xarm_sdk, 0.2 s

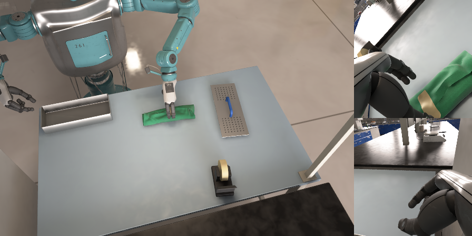R 478 -290 1021, 20 68 -70, 96 -28 0, 14, tips 15 27 125, 15 67 125, 7 44 74. L 608 229 884, 0 0 -100, -97 22 0, 73, tips 15 -3 124, 22 -90 126, 4 -91 126. Base. Camera 1350 -39 1935, -53 22 -82, 39 92 -1
right.set_servo_cartesian([477.7, -290.1, 1021.3, 179.7, -45.2, 73.7])
right.set_gripper_position(121)
right.move_thumb(15.1, 26.6, 124.5)
right.move_index(15.0, 66.9, 125.1)
right.move_middle(6.5, 43.7, 73.9)
left.set_servo_cartesian([608.4, 229.1, 883.9, 179.9, 0.1, -102.8])
left.set_gripper_position(644)
left.move_thumb(15.3, -2.9, 124.3)
left.move_index(21.5, -90.4, 125.8)
left.move_middle(3.9, -90.8, 125.5)
base.move(0.0, 0.0, 0.0)

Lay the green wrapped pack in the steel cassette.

right.set_servo_cartesian([477.7, -289.6, 1020.9, 179.9, -45.2, 73.6])
right.set_gripper_position(119)
right.move_thumb(14.8, 25.9, 124.6)
right.move_index(14.8, 66.5, 125.1)
right.move_middle(6.5, 43.8, 73.5)
left.set_servo_cartesian([608.4, 229.1, 881.9, 179.8, -0.1, -102.6])
left.set_gripper_position(643)
left.move_thumb(15.4, -3.0, 124.3)
left.move_middle(3.9, -90.7, 125.6)
